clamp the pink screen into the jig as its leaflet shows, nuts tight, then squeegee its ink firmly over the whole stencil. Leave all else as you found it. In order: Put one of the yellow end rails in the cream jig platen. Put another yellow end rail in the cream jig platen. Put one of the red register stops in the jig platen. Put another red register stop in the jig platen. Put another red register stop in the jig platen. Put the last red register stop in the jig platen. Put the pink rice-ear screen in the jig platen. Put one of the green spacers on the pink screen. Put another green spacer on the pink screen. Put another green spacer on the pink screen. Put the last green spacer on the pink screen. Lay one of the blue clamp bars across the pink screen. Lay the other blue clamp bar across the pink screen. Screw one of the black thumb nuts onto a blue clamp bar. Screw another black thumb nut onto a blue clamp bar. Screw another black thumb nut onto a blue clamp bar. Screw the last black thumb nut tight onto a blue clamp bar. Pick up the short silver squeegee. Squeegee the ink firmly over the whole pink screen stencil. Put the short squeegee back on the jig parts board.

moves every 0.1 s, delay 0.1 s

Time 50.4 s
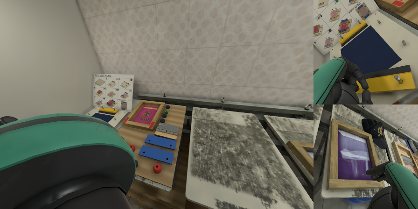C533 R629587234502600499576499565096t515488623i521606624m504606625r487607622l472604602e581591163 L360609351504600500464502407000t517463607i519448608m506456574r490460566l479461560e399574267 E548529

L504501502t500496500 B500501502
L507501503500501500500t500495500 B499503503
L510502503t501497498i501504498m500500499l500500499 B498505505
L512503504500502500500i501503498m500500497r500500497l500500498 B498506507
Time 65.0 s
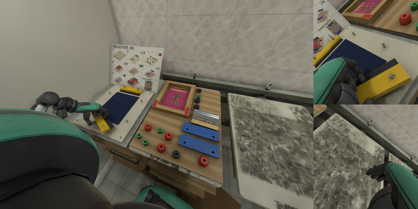C545 R624582269503600500552498585096t515488623i521606624m504606625r487607622l472604602e599587182 L419609336508599491426500432020t517479608i518431609m507455563r490457556l478459551e398579245 E530538

L502496501
L502496501
L502496501
L502495501
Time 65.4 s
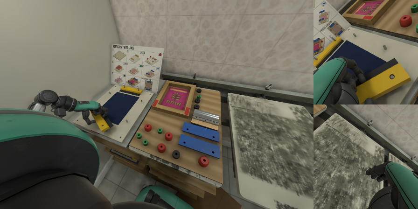C545 R624582269503600500552498585096t515488623i521606624m504606625r487607622l472604602e599587182 L419607336508599492426500432020t517479608i518431609m507455563r490457556l478459551e397579245 E530538

L502495500
L502496500
L502496501i502513492
L502496501
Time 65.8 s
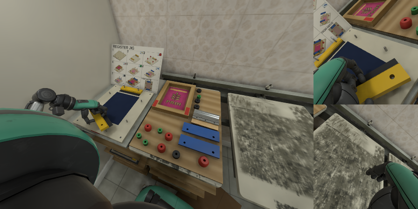C545 R624582269503600500552498585096t515488623i521606624m504606625r487607622l472604602e599587182 L419605336508599492426500432020t517479608i518431609m507455563r490457556l478459551e397579246 E530538

L502495501
L502495501
L502495501
L503496501
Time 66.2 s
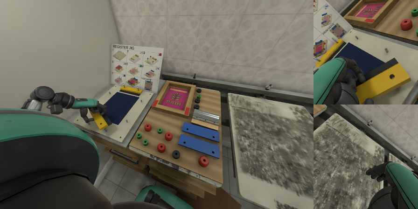C545 R624582269503600500552498585096t515488623i521606624m504606625r487607622l472604602e599587182 L419603336508599492426500432021t517479608i518431608m507455563r490457556l478459551e396578246 E530538

L503497500
hold
hold
hold
L500501499500495500500
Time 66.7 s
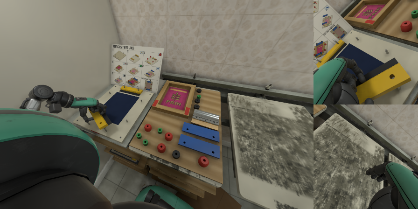C545 R624582269503600500552498585096t515488623i521606624m504606625r487607622l472604602e599587182 L419602336508599492426500432021t517479608i518431608m507455563r490457556l478459551e396578247 E530538

L498501496501488500500
L496500494501484500500
L496500494501483501500
L496501494501483501500
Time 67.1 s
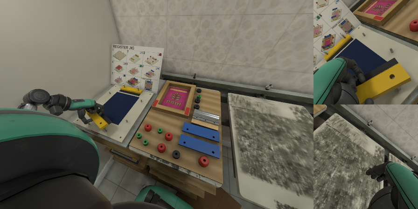C545 R624582269503600500552498585096t515488623i521606624m504606625r487607622l472604602e599587182 L417602335510599494438501421021t517479608i518431608m507455563r490457556l478459551e398580242 E530538

L497501494501483500500
L497501494501483500500
L498501495501485500500
L499501497501491501500
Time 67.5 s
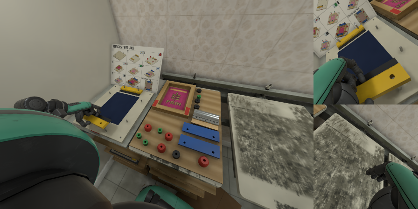C545 R624582269503600500552498585096t515488623i521606624m504606625r487607622l472604602e599587182 L415602332511599499459503409021t517479608i518431608m507455563r490457556l478459551e403582234 E530538

hold
hold
hold
L503502501
L503503501498500500500
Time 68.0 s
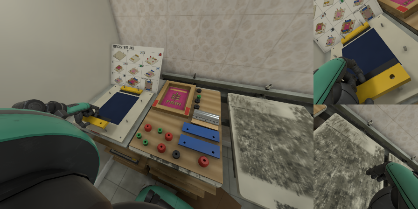C545 R624582269503600500552498585096t515488623i521606624m504606625r487607622l472604602e599587182 L414602331510599500464504407021t517479608i518431608m507455563r490457556l478459551e405583231 E530538

L502505501
L502506501
L502507500
L503507500
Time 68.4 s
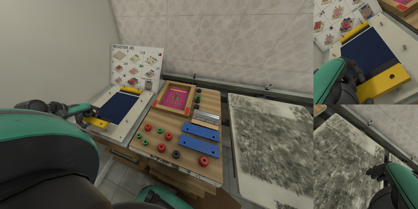C545 R624582269503600500552498585096t515488623i521606624m504606625r487607622l472604602e599587182 L414604331511599498464502407021t517479608i518431608m507455563r490457556l478459551e405583231 E530538

L503507501
L503507501
L502506501
L502506501
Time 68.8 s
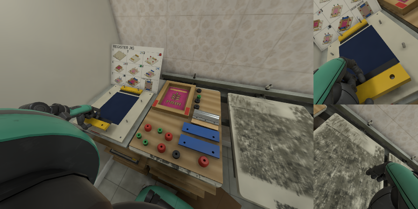C545 R624582269503600500552498585096t515488623i521606624m504606625r487607622l472604602e599587182 L415606331511599498464502407021t517479608i518431608m507455563r490457556l478459551e406583231 E530538

L502507501
L502507500
L502507500
L502507501
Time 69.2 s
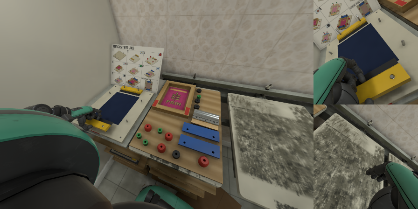C545 R624582269503600500552498585096t515488623i521606624m504606625r487607622l472604602e599587182 L414609331511599498464502407021t517479608i518431608m507455563r490457556l478459551e406584230 E530538

L503507501
L503507501
L503507501
L502507500
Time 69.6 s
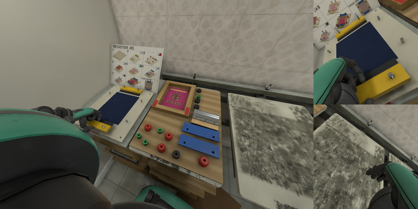C545 R624582269503600500552498585096t515488623i521606624m504606625r487607622l472604602e599587182 L415611331511599498464502407021t517479608i518431608m507455563r490457556l478459551e407584229 E530538

L502506500
L502506500
L502507501
L502507501
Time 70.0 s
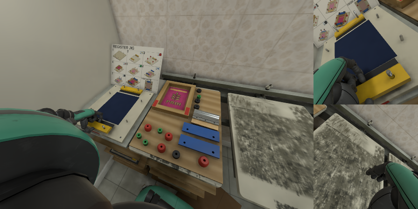C545 R624582269503600500552498585096t515488623i521606624m504606625r487607622l472604602e599587182 L414614331511599498464502407021t517479608i518431608m507455563r490457556l478459551e408585229 E530538

L502507501
L503507500
L503506500
hold
